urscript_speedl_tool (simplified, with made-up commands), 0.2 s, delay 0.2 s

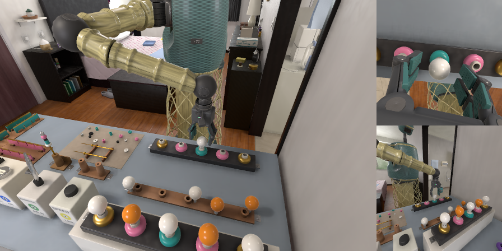R 56 533 618, 0 100 0, -90 0 43, 72. Camera 656, 0 61 79, 100 1 0

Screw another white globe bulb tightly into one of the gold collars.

speedl(in_tool([0.171, 0.009, -0.015, 0.00, -0.01, -1.59]), a=5)
rq_move(91)
